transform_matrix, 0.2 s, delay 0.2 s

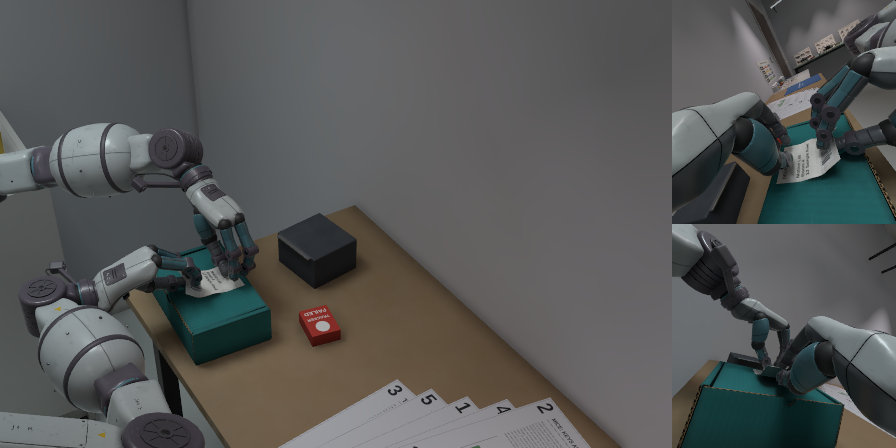R 745 -1 103, 82 -2 -57, 53 -32 78, 0, tips 22 51 152, 30 66 154, 6 73 153. L 830 -14 102, -2 -40 -91, -25 89 -39, 13, tips 22 -42 153, 30 -75 155, 6 -76 154. Base. Camera 242 -1318 1235, 43 68 -59, 85 -53 0
right matrix: 0.200 0.534 0.821 0.745 0.948 -0.318 -0.024 -0.001 0.249 0.783 -0.570 0.103; gripper: 0.000; thumb: 0.022 0.051 0.152; index: 0.030 0.066 0.154; middle: 0.006 0.073 0.153
left matrix: -0.968 -0.252 -0.018 0.830 -0.223 0.887 -0.404 -0.014 0.118 -0.387 -0.915 0.102; gripper: 0.013; thumb: 0.022 -0.042 0.153; index: 0.030 -0.075 0.155; middle: 0.006 -0.076 0.154
base: 0.000 0.000 0.000

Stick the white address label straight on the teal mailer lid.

right matrix: 0.213 0.681 0.700 0.749 0.956 -0.293 -0.006 -0.007 0.201 0.671 -0.714 0.106; thumb: 0.022 0.050 0.152; index: 0.030 0.067 0.154; middle: 0.006 0.074 0.153
left matrix: -0.968 -0.251 -0.019 0.831 -0.223 0.887 -0.404 -0.015 0.118 -0.387 -0.914 0.089; gripper: 0.016; thumb: 0.020 -0.039 0.154; middle: 0.005 -0.076 0.154
